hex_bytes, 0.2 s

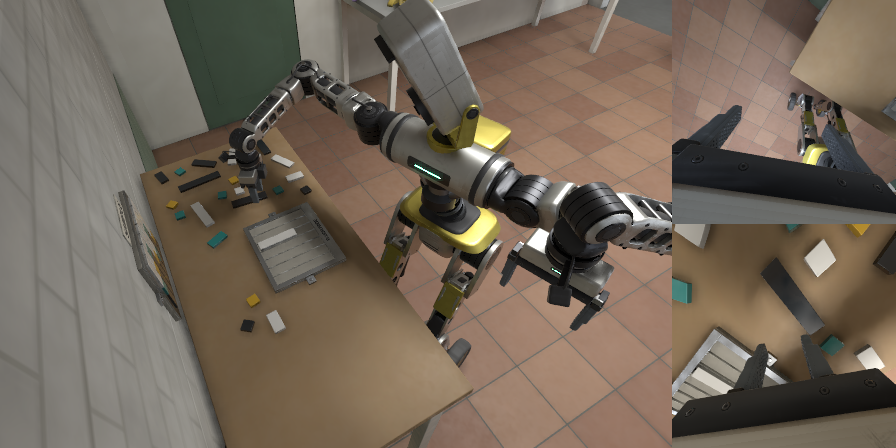R -303 910 935, 0 100 -1, 8 1 100, 46. L 302 598 342, 0 100 0, -72 0 69, 110. Base. Camera 975, -4 75 66, 100 5 0

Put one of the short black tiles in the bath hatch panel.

97CA828028027FBA7B94F800800800800800800000800800800
